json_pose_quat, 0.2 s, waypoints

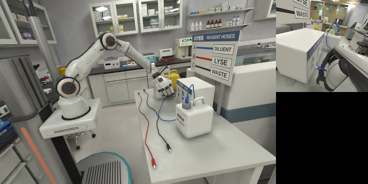R 745 100 67, 43 -12 -89, -9 -99 9, 1, tips 26 50 154, 26 81 157, 10 64 88, -15 61 79, -31 60 72. Base. Camera 370 -725 495, 11 92 -38, 98 -17 -11
{"arm": {"position": [0.745, 0.100, 0.067], "rotation": [0.055, 0.973, -0.036, 0.223], "gripper": 0.001, "thumb": [0.026, 0.050, 0.154], "index": [0.026, 0.081, 0.157], "middle": [0.010, 0.064, 0.088], "ring": [-0.015, 0.061, 0.079], "little": [-0.031, 0.060, 0.072]}, "base": [0.000, 0.000, 0.000]}

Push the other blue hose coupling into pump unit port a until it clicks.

{"arm": {"position": [0.746, 0.100, 0.067], "rotation": [0.050, 0.974, -0.033, 0.218], "gripper": 0.000, "thumb": [0.027, 0.056, 0.152], "index": [0.027, 0.074, 0.153], "middle": [0.009, 0.064, 0.088], "ring": [-0.015, 0.062, 0.079], "little": [-0.032, 0.060, 0.071]}, "base": [0.000, 0.001, 0.000]}
